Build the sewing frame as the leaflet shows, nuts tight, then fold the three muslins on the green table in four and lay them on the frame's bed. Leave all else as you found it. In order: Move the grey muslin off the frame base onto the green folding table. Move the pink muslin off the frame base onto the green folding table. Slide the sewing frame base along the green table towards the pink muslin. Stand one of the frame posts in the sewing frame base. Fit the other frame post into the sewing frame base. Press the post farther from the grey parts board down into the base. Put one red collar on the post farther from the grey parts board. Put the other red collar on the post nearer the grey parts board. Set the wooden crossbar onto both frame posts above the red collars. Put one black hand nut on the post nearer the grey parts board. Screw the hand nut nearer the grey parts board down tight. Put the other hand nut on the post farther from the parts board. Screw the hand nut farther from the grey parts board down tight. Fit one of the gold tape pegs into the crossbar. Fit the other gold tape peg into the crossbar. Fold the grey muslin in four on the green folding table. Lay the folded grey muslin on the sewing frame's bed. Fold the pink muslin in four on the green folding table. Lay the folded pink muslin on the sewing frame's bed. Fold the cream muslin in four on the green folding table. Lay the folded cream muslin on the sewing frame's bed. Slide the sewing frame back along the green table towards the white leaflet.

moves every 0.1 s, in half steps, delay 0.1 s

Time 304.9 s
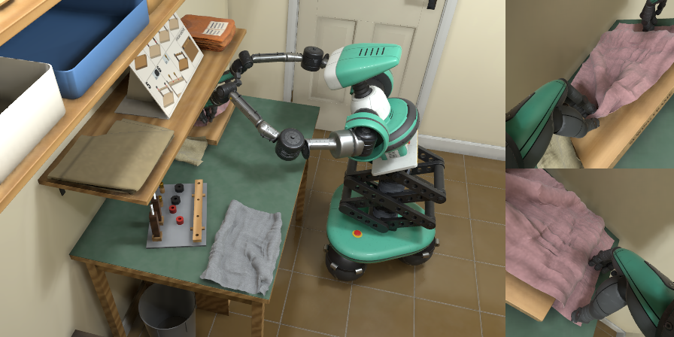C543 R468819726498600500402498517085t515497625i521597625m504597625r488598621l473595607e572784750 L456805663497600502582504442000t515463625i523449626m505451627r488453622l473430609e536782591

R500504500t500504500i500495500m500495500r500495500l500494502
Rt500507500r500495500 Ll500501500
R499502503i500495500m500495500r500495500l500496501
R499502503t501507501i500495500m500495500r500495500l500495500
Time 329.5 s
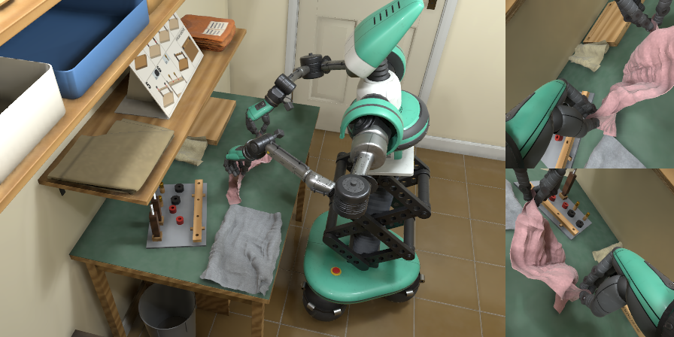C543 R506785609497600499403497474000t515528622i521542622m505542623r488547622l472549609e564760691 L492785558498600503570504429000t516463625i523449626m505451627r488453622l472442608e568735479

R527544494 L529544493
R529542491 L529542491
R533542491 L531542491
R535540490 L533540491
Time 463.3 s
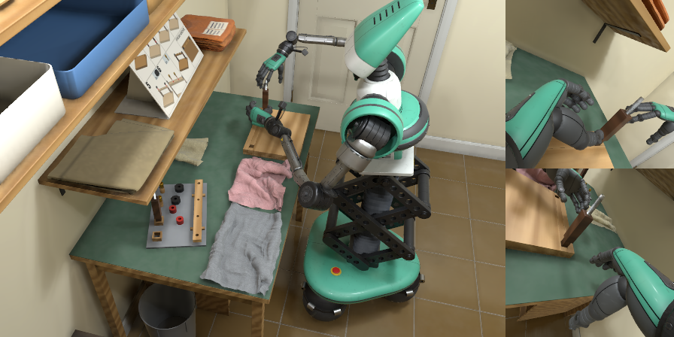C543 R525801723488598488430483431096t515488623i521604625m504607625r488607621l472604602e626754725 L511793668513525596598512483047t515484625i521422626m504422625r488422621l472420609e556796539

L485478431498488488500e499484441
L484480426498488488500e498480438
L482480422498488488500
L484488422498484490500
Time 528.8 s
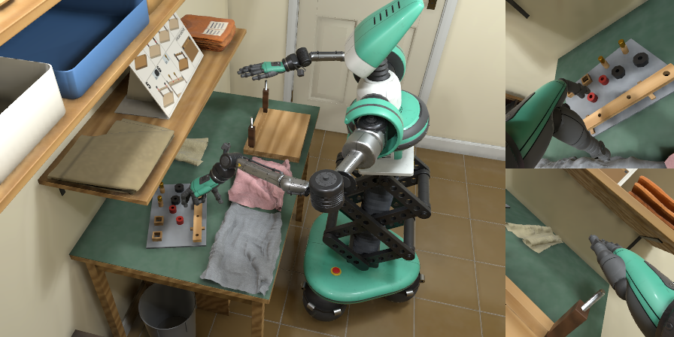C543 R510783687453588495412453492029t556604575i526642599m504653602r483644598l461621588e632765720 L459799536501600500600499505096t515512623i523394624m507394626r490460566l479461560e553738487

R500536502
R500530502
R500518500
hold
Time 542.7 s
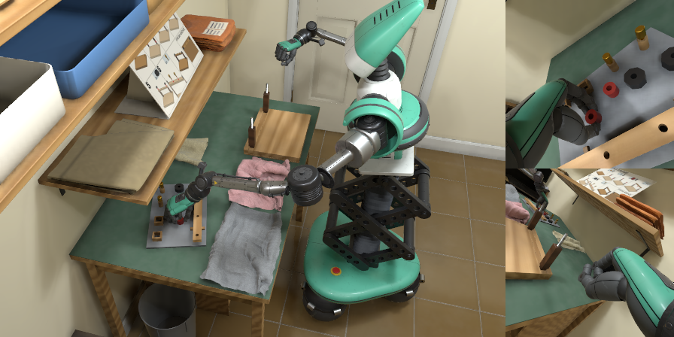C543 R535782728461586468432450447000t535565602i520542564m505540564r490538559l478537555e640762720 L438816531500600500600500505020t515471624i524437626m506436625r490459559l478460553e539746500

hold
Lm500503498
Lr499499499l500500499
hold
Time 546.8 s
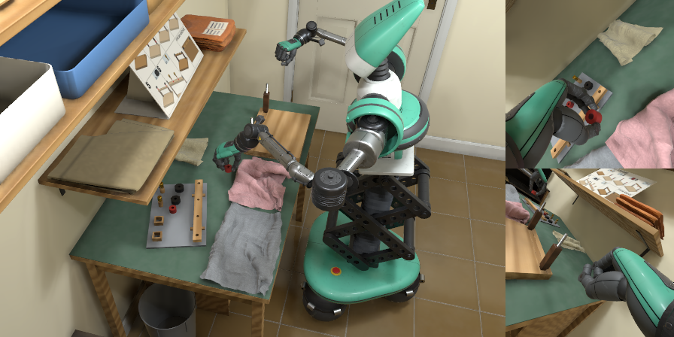C543 R535782728461586469432450447000t535565602i520542564m505540564r490538559l478537555e640762720 L481784567500600500594500466019t515471624i524437625m507436625r490457556l478458551e554736486

L531464570502518500500
L531468570502516500500
L529468570500514500500
L529468570500514500500e463488532
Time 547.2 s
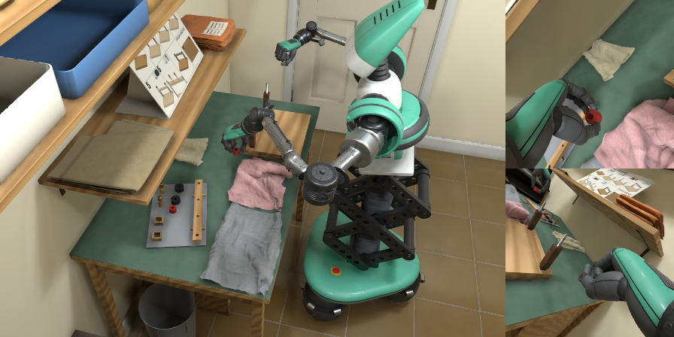C543 R535782728461586469432450447000t535565602i520542564m505540564r490538559l478537555e640762720 L488777581500600500589501455019t515471624i524437625m507436625r490457556l478458551e548735491

L530468572500514500500e461484536
L530470574500512498500
L530472576500512498500
L528474577502514500500
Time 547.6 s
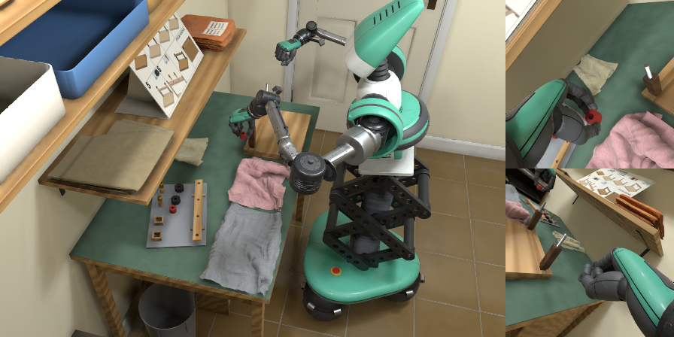C543 R535781728461586469432450447000t535565602i520542564m505540564r490538559l478537555e640762720 L494770596500600500584500446019t515471624i524437625m507436625r490457556l478458551e540733499

L529476578502514502500
L529478578500514500500
L527482579500512500500e465484562
L525484579500512500500e469480562
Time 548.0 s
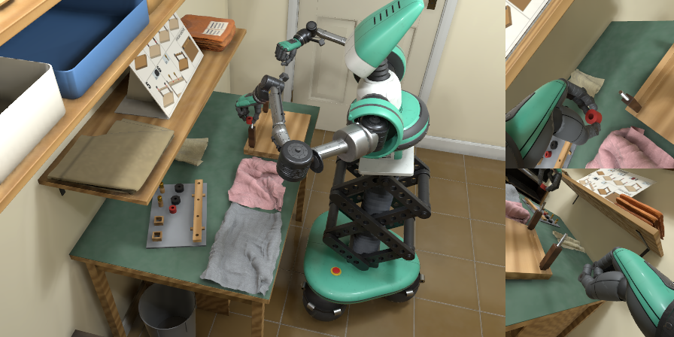C543 R535782728461586469432450447000t535565602i520542564m505540564r490538559l478537555e640762720 L500766612500600500579500438019t515471624i524437625m507436625r490457556l478458551e531731510

L523488579500514500500
L523494579502514500500
L521496580502512502500
L521500580500512502500
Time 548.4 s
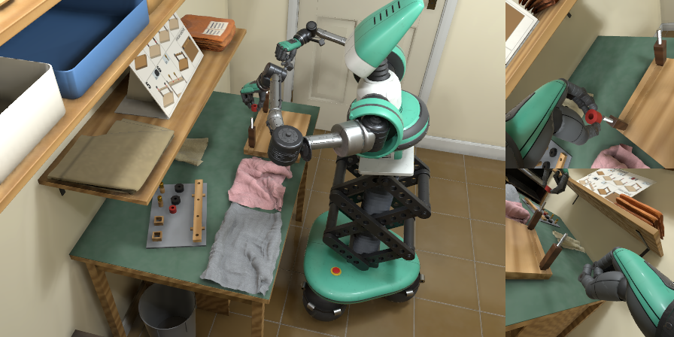C543 R535782728461586469432450447000t535565602i520542564m505540564r490538559l478537555e640762720 L505764629500600500573500431019t515471624i524437625m507436625r490457556l478458551e525728524

L519500582500514500500
L517502582502514500500e490494575
L517502584502512500500
L515502583500512502500
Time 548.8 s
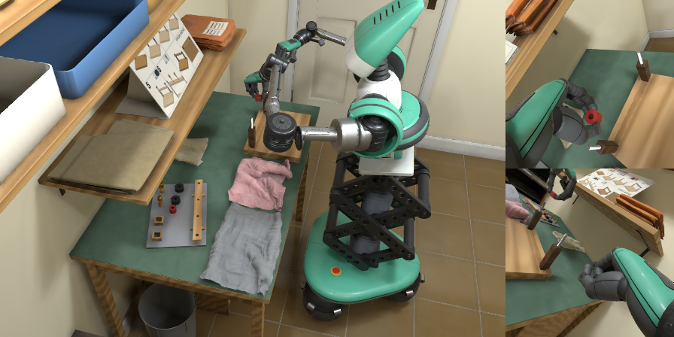C543 R535782728461586469432450447000t535565602i520542564m505540564r490538559l478537555e640762720 L509764646500600500566500425019t515471624i524437625m507436625r490457556l478458551e522728540

L515502583500512502500
L515502583502512500500
L517502582502512500500
L515504581502512502500e513498571
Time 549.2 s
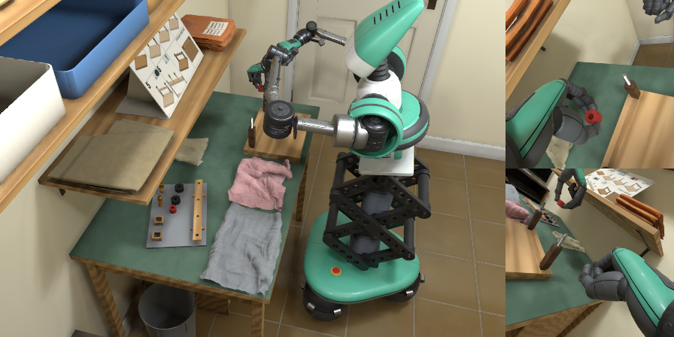C543 R535782728461586469432450447000t535565602i520542564m505540564r490538559l478537555e641762720 L512765663501600500559500419019t515471624i524437625m507436625r490457556l478458551e522728556

L514506577500512502500e517496570
L515506570500510502500
L514512563502508500500
L512518553e518498548
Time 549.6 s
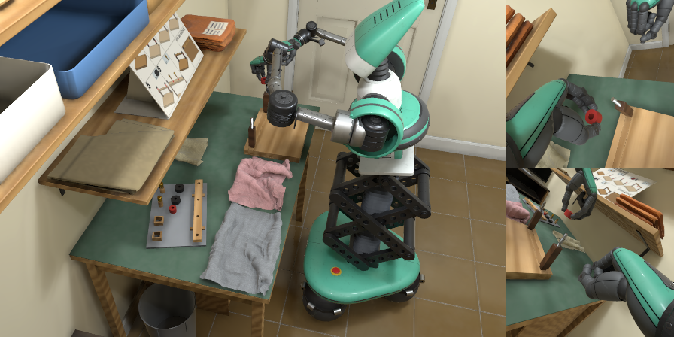C543 R535782728461586469432450447000t535565602i520542564m505540564r490538559l478537555e640762720 L516766679500600500552500415019t515471624i524437625m507436625r490457556l478458551e525728571

L509522543502502500500e516490540
L508520537500502502500e516492536
L506516527500502502500e512500526
L505510519
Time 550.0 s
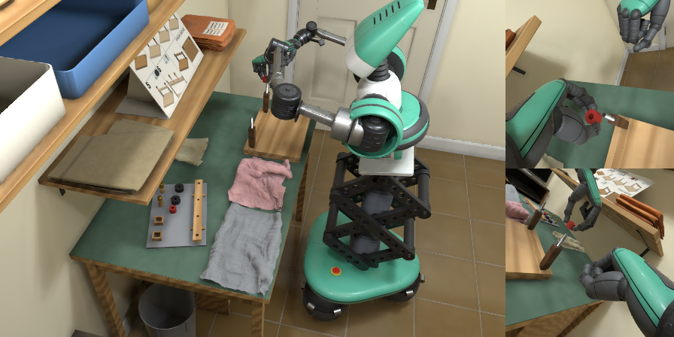C543 R535782728461586469432450447000t535565602i520542564m505540564r490538559l478537555e640763720 L517771688500600500551500414019t515471624i524437625m507436625r490457556l478458551e529727580

L502504510
hold
L500500500
hold
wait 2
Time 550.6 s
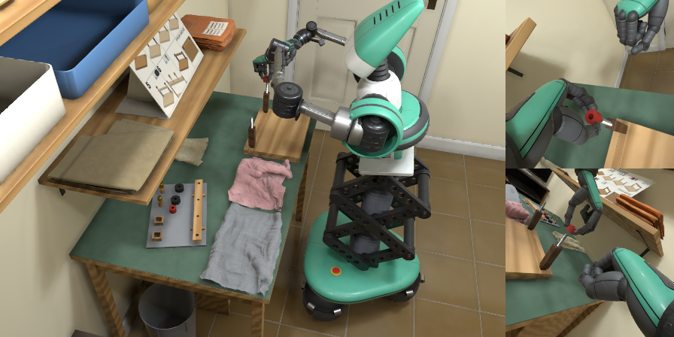C543 R535782728461586468432450447000t535565602i520542564m505540564r490538559l478537555e640762720 L518772690500600500550500414019t515471624i524437625m507436625r490457556l478458551e530727582

L502500498
L502502498
L502504498
L504504499
L504504499
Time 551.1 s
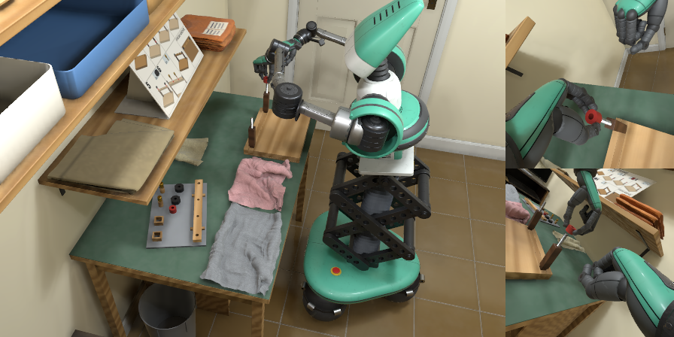C543 R535782728461586468432450447000t535565602i520542564m505540564r490538559l478537555e640762720 L518773690500600500550500414019t515471624i524437625m507436625r490457556l478458551e530728582

L504504499500502500500
L504504499
hold
hold
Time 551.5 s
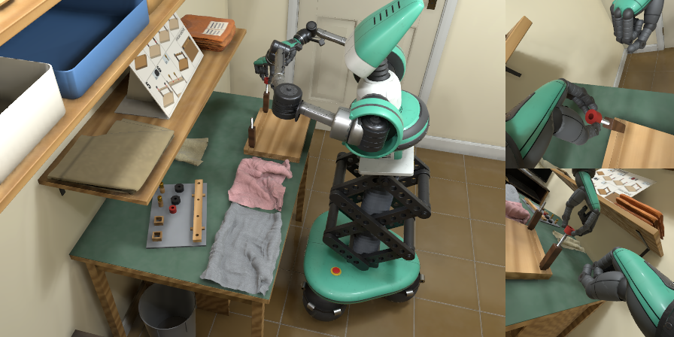C543 R535782728461586468432450447000t535565602i520542564m505540564r490538559l478537555e640762720 L519774690500600500550500413019t515471624i524437625m507436625r490457556l478458551e530728582

hold
L502502500
L502504498
L500506498
L500504500
L500506500
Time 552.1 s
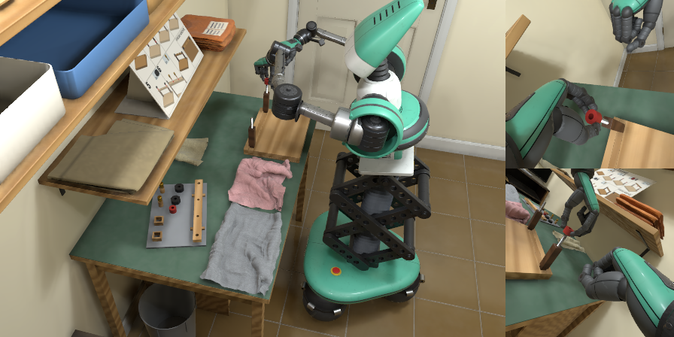C543 R535782728461586468432450447000t535565602i520542564m505540564r490538559l478537555e640762720 L519774689500600500550500413019t515471624i524437625m507436625r490457556l478458551e530729582

L502506500
L500506500
L500506500
hold
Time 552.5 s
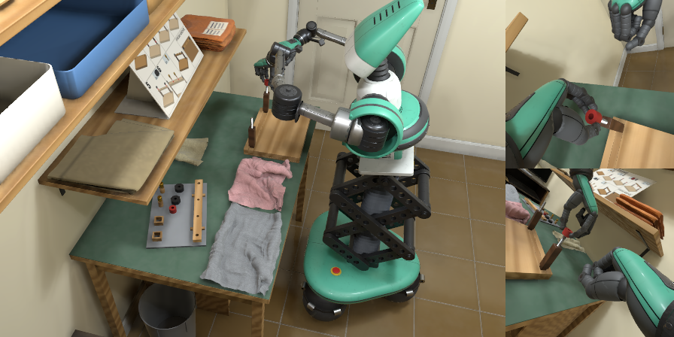C543 R535782728461586468432450447000t535565602i520542564m505540564r490538559l478537555e640762720 L519776689500600500550500413019t515471624i524437625m507436625r490457556l478458551e530729582

L502504500
hold
hold
hold
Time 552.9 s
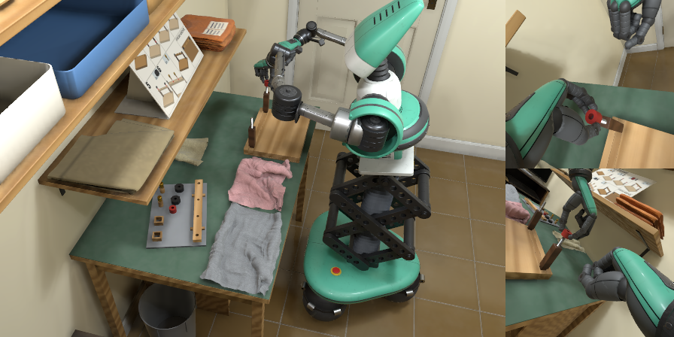C543 R535782728461586468432450447000t535565602i520542564m505540564r490538559l478537555e640762720 L519777690500600500550500413019t515471624i524437625m507436625r490457556l478458551e530730582

L500504500t503491498
L500508498
L500514498
L500516498
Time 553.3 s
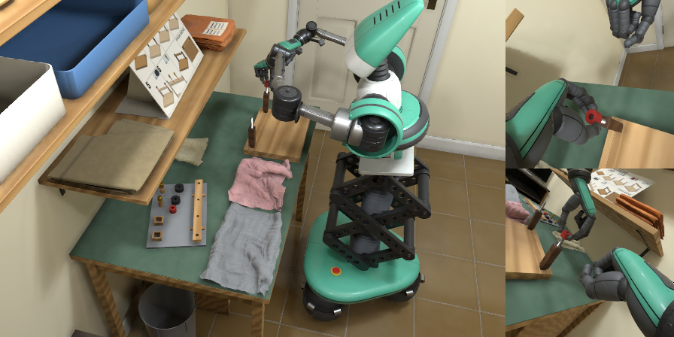C543 R535782728461586468432450447000t535565602i520542564m505540564r490538559l478537555e640762720 L519778689500600500550500413019t516471624i524437625m507436625r490457556l478458551e530730582

L500518500
L500518500
L500518500
L500516500
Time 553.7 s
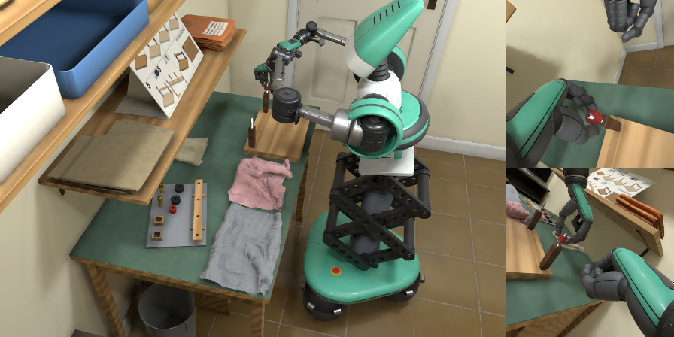C543 R535782728461586468432450447000t535565602i520542564m505540564r490538559l478537555e640762720 L519782689500600500550500413019t516471624i524437625m507436625r490457556l478458551e530732582

L500516500
L500518500
L500516498
L500512498t500491498
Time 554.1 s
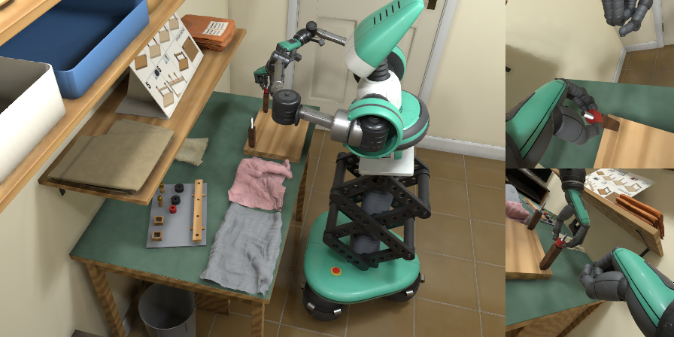C543 R535782728461586468432450447000t535565602i520542564m505540564r490538559l478537555e640762720 L519785690500600500550500413019t516471624i524437625m507436625r490457556l478458551e530734582

hold
hold
hold
Lt501495499i499503500m500501500
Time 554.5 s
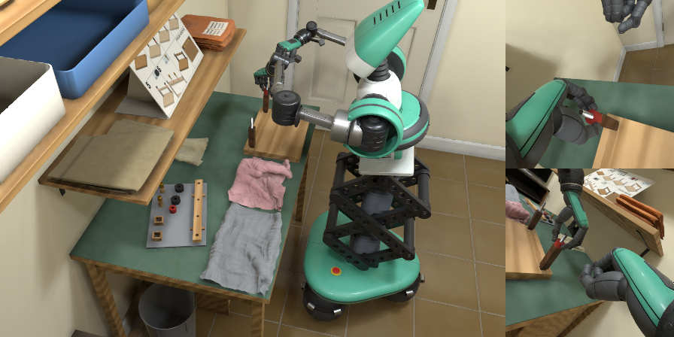C543 R535782728461586468432450447000t535565602i520542564m505540564r490538559l478537555e640762720 L519786689500600500550500413019t515471624i524437625m507436625r490457556l478458551e530735582

Lt501500500i500499500m500501500
L500498500t500501500m500499500
Lt500502500i500498500m500498500
Lt500502500i500498500m500497500
Lt500503500i500497500m500497500
Lt500508500i500491500m500492500r500502503l501502503
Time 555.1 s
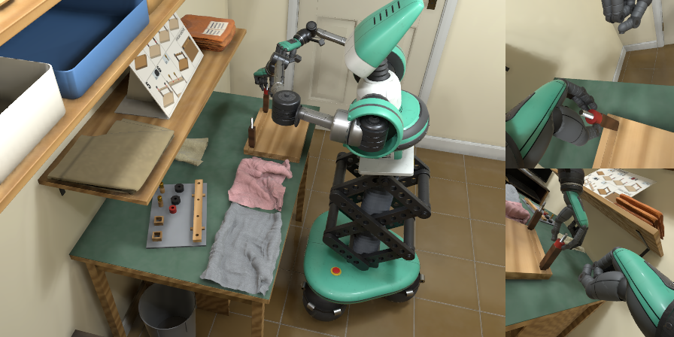C543 R535782728461586468432450447000t535565602i520542564m505540564r490538559l478537555e640762720 L519786689500600500550500413024t515474624i524435625m507434625r490457556l478458551e530735582

Lt500508500i500490500m500491500r500501503l500501503
Lr500502506l500501503
Lt500503500l501502504
Ll501502505
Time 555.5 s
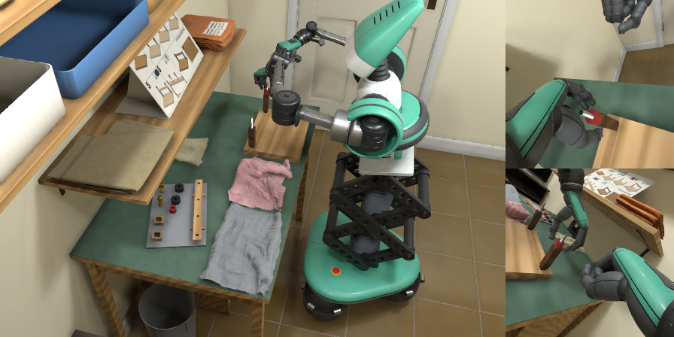C543 R535782728461586468432450447000t535565602i520542564m505540564r490538559l478537555e640762720 L519786689500600500550500413041t515481624i524425625m507425625r490459561l478459554e530735582

Lr500500502l501501504
Lr500500502
L502490500r500500502l500500502e500488500
L502478500r500500502
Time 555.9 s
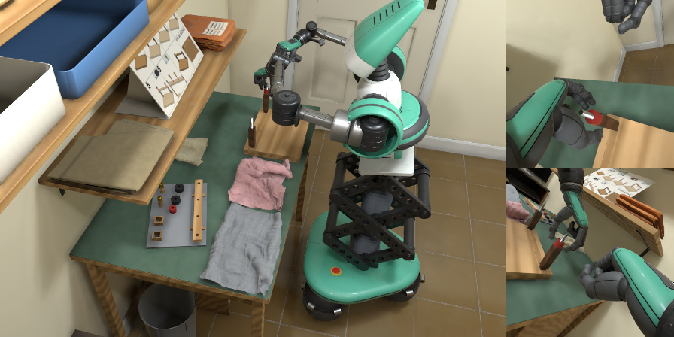C543 R535782728461586468432450447000t535565602i520542564m505540564r490538559l478537555e640762720 L519786689500600500550500413043t515482624i524424625m507424625r490459564l479461558e530735582

L500464500
L500458500r500501501
L500454498l501500500
L500452498
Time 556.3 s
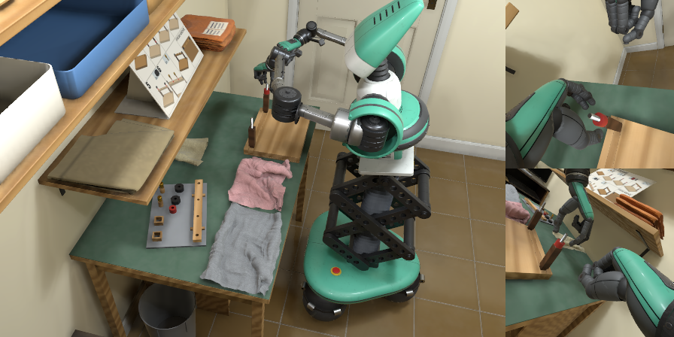C543 R535782728461586468432450447000t535565602i520542564m505540564r490538559l478537555e640762720 L519779689500600500550500413043t515482624i524424625m507424625r490460566l478461560e530731582

L498454490500496500500
L497458478500494500500
L492464451500490500500e483474456
L484468424500488500500e475472429
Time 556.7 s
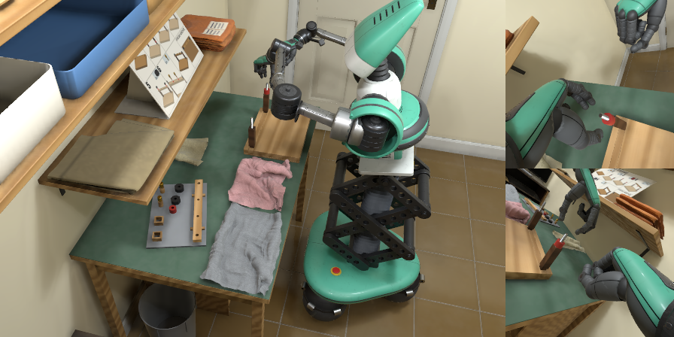C543 R535782728461586468432450447000t535565602i520542564m505540564r490538559l478537555e640763720 L519770686500600500552501415043t515482624i524424625m507424625r490460566l479461560e529727580

L482480412500488498500
L482492412500488498500
L483498416500486498500
L483500420498486500500
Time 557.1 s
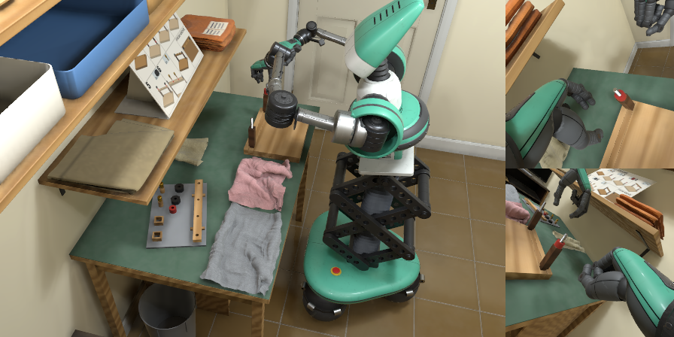C543 R535782728461586468432450447000t535565602i520542564m505540564r490538559l478537555e640762720 L515766669500600501560501420043t515482624i524424625m507424625r490460566l479461560e524724565

L483500420498486500500e493494428
L483500418500486498500e496494426
L481500416500486498500
L481502416498486498500
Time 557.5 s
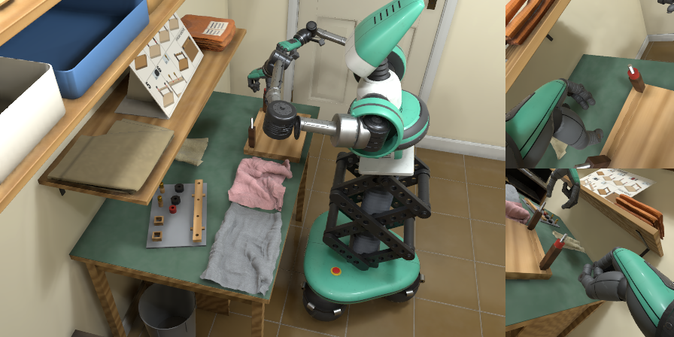C543 R535782728461586468432450447000t535565602i520542564m505540564r490538559l478537555e640762720 L511766652500600501568501426043t515482624i524424625m507424625r490460566l479461560e522723549

L481500418498486500500
L481500420498486500500
L481498420500486500500e514500433
L479498420500486498500e517498430
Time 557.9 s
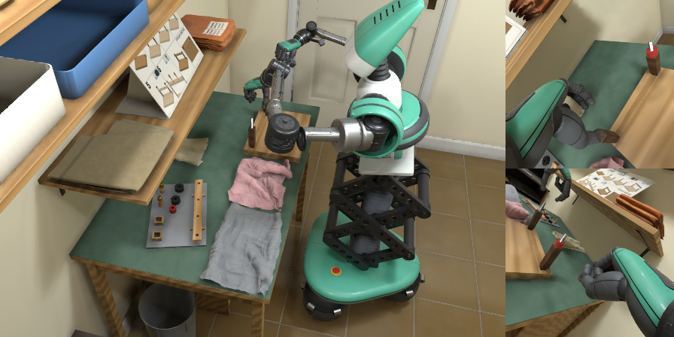C543 R535782728461586468432450447000t535565602i520542564m505540564r490538559l478537555e640762720 L507766635500600501575501434043t515482624i524424625m507424625r490460566l479461560e523724534

L480502422500486498500e520504434
L478504423498484500500e523504438
L477508421498482500500e525506441
R502500500 L475512421500482500500e529510439
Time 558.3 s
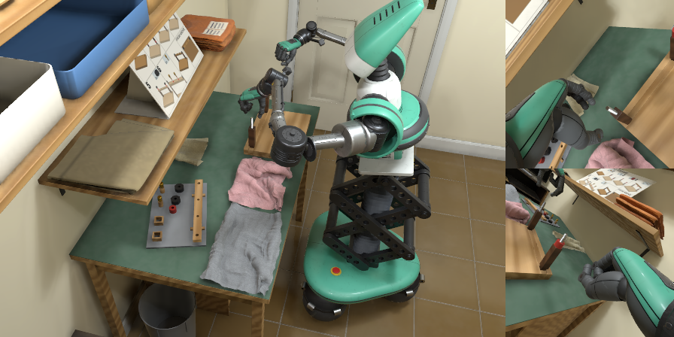C543 R535782728461586468432450447000t535565602i520542564m505540564r490538559l478537555e640762720 L502767619500600501582501442043t515482624i524424625m507424625r490460566l479461560e527725520

L473516421500484500500e531514440
L472520423500484500500e532512446
L470522424498482498500
L470524426498482498500
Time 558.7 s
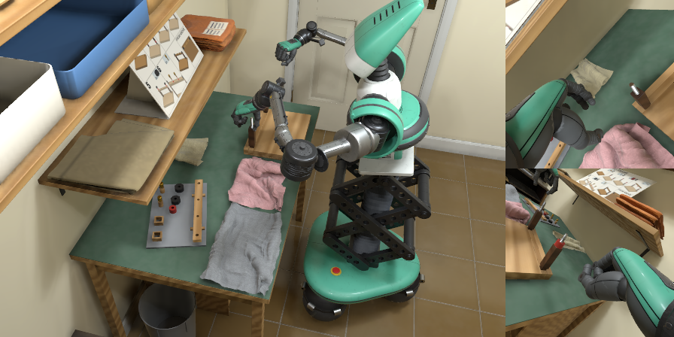C543 R535782728461586468432450447000t535565602i520542564m505540564r490538559l478537555e641763720 L496771603500600501588501453043t515482624i524424625m507424625r490460566l479461560e534727507

L470526426500482500500
L470528428500484500500
L468528428500484500500
L469530430500482500500
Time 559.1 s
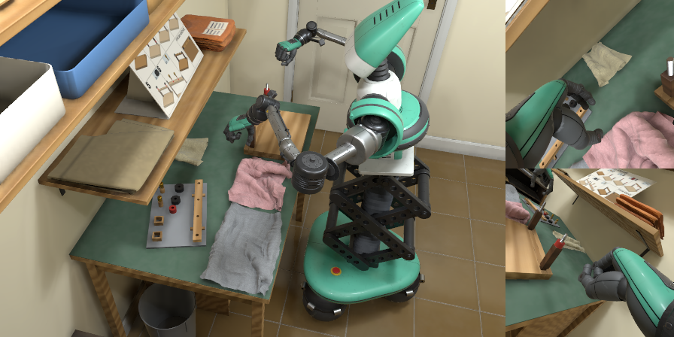C543 R535782728461586468432450447000t535565602i520542564m505540564r490538559l478537555e641763720 L490776588500600501593500464043t515482624i524424625m507424625r490460566l479461560e541731497

L467530432500482500500
L467532434498482500500
L466536437498482500500
L464542439500480500500e518504485
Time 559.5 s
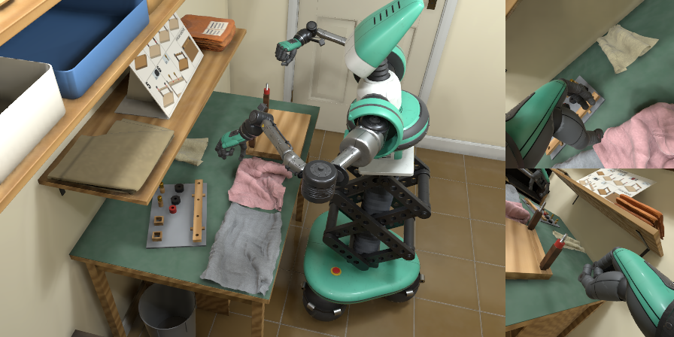C543 R535782728461586468432450447000t535565602i520542564m505540564r490538559l478537555e641763720 L483783573500600500597500476043t515482624i524424625m507424625r490460566l479461560e547733491

L460546439500480500500
L456550442500480502500
L455554444500482502500
L453552447500482500500
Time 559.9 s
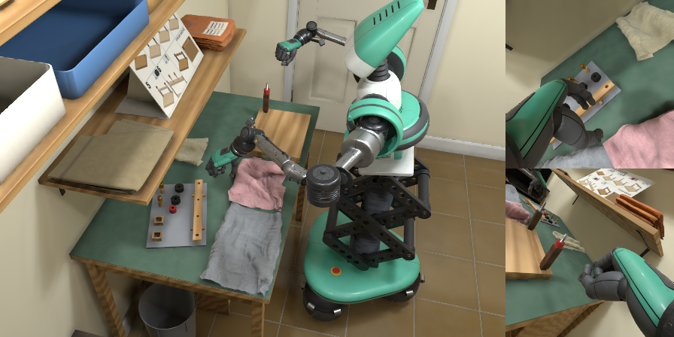C543 R535782728461586469432450447000t535565602i520542564m505540564r490538559l478537555e641763720 L474793561500600501600500490043t515482624i524424625m507424625r490460566l479461560e550735489

L452548451498480500500
L448544456498480500500
L447536460500482502500
L444526466500484502500
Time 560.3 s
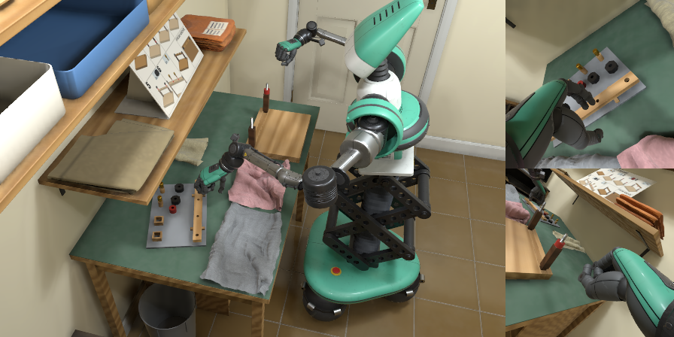C543 R535782728461586469432450447000t535565602i520542564m505540564r490538559l478537555e641763720 L464803551500600500600500504043t515482624i524424625m507424625r490460566l479461560e548738491

L441518471500488500500
L434514478500492500500
L430512483500494502500e465502536
L431510487498494502500e460500543
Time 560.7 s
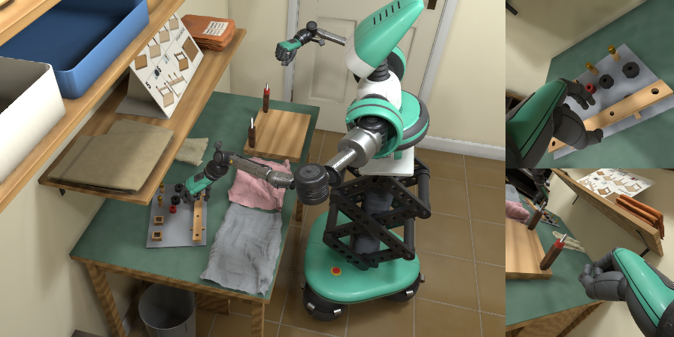C543 R535782728461586469432450447000t535565602i520542564m505540564r490538559l478537555e641763720 L451807546501600501599499512043t515482624i524424625m507424625r490460566l479461560e543740495

L434506490498494502500
L441504495500494502500
L447502498
L455500499500498500500
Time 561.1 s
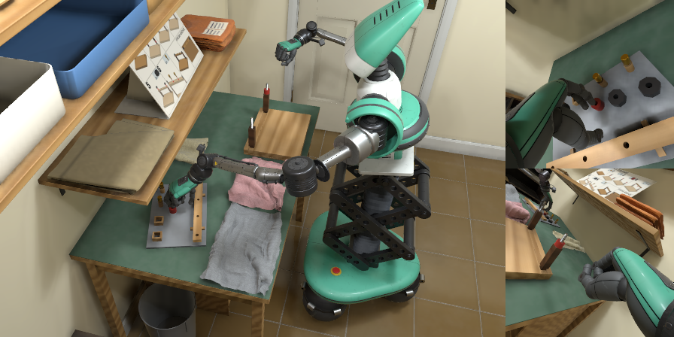C543 R535782728461586469432450447000t535565602i520542564m505540564r490538559l478537555e641762720 L438809544500600501599500516043t515482624i524424625m507424625r490460566l479461560e536740504

L465500499498498500500
L474500500
L486498500500498502500
L496498501
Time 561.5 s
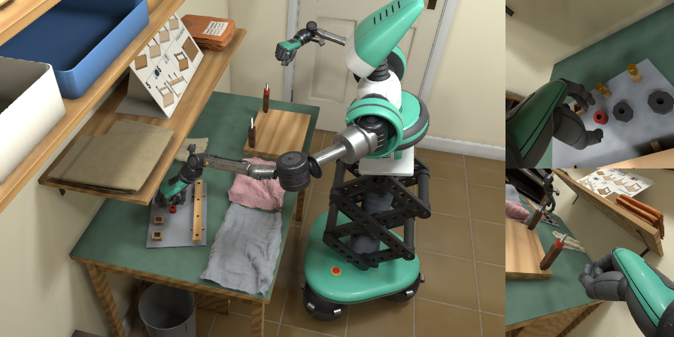C543 R535782728461586469432450447000t535565602i520542564m505540564r490538559l478537555e641762720 L431809544500600500599500517043t515482624i524424625m507424625r490460566l479461560e531742511

hold
hold
L500506500
L498512500
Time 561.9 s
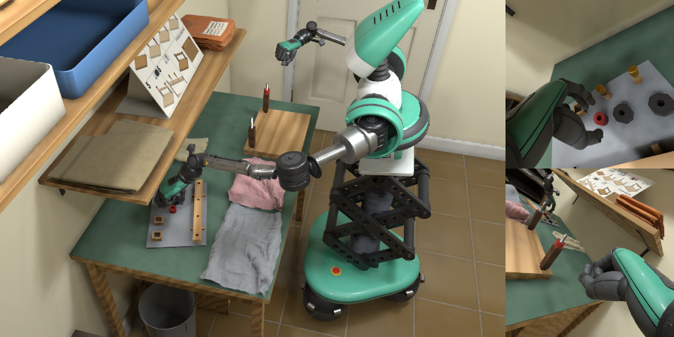C543 R535782728461586468432450447000t535565602i520542564m505540564r490538559l478537555e641762720 L431809544500600500599500517043t515482624i524424625m507424625r490460566l479461560e531742511

L498516500
L498516500
L500518500
L500520500
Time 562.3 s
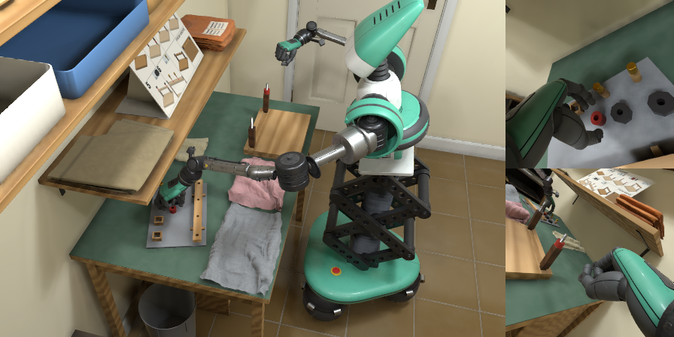C543 R535782728461586469432450447000t535565602i520542564m505540564r490538559l478537555e641762720 L431812544500600500599500517043t515482624i524424625m507424625r490460566l479461560e531743512

L500518500
L500514500
hold
hold
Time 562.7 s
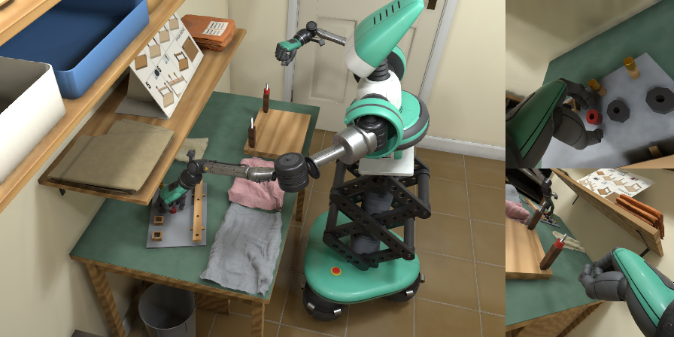C543 R535782728461586469432450447000t535565602i520542564m505540564r490538559l478537555e641762720 L430816544500600500599500517043t515482624i524424625m507424625r490460566l479461560e530745513

hold
L500500500t500495500i499505500m499505500
hold
Lt500495500i500505500
Lt500496500i500505500m500504500
